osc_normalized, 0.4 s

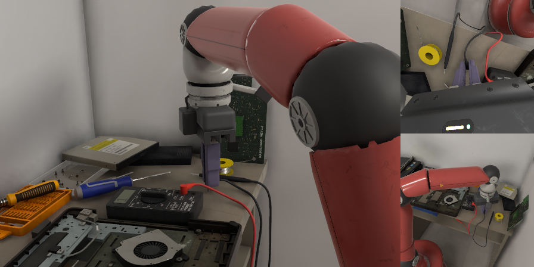R 499 3 776, 1 -1 -100, -97 26 -1, 9. Camera -128 364 1081, 83 -46 -31, -49 -87 -2

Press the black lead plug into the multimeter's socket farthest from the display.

[-0.010, 0.008, 0.178, -0.004, 0.001, -0.238, 1.00]
